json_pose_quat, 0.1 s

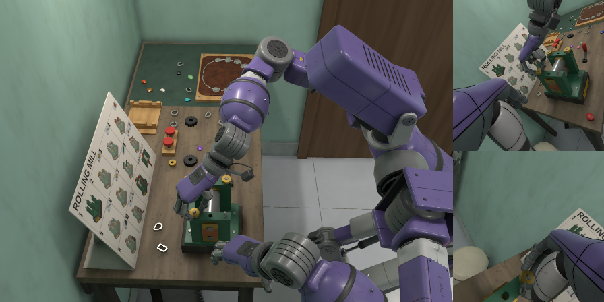R 573 116 192, 4 3 -100, 87 49 5, 17, tips 13 31 123, 23 63 124, 7 64 124, -10 42 56. L 448 310 273, 0 0 -100, -77 64 0, 96, tips 15 12 123, 21 -106 124, 4 -106 125, -13 -107 122. Base. Camera 471 720 1095, 2 -67 -74, -100 -3 -1
{"right": {"position": [0.573, 0.116, 0.192], "rotation": [0.011, 0.506, 0.862, 0.025], "gripper": 0.017, "thumb": [0.013, 0.031, 0.123], "index": [0.023, 0.063, 0.124], "middle": [0.007, 0.064, 0.124], "ring": [-0.010, 0.042, 0.056]}, "left": {"position": [0.448, 0.310, 0.273], "rotation": [0.001, 0.425, -0.905, 0.000], "gripper": 0.096, "thumb": [0.015, 0.012, 0.123], "index": [0.021, -0.106, 0.124], "middle": [0.004, -0.106, 0.125], "ring": [-0.013, -0.107, 0.122]}, "base": [0.000, 0.000, 0.000]}

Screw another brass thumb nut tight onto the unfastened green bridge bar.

{"right": {"position": [0.574, 0.115, 0.193], "rotation": [0.013, 0.572, 0.820, 0.024], "gripper": 0.002, "thumb": [0.019, 0.060, 0.111], "index": [0.021, 0.052, 0.120], "middle": [0.006, 0.049, 0.117], "ring": [-0.011, 0.043, 0.056]}, "left": {"position": [0.448, 0.310, 0.272]}}
